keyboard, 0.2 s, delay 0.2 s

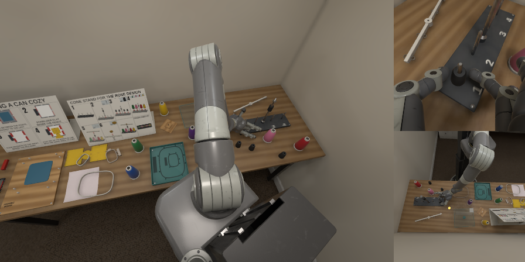R 307 921 637, 61 63 47, 63 -2 -78, 35, tips 0 -31 176, 30 105 171, 0 28 178, -30 106 171. Base. Head -36 58. Camera 980, 0 85 53, 100 0 0

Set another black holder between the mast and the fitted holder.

> r20 s2 z8 index 0 5 -3 ring 0 3 -3
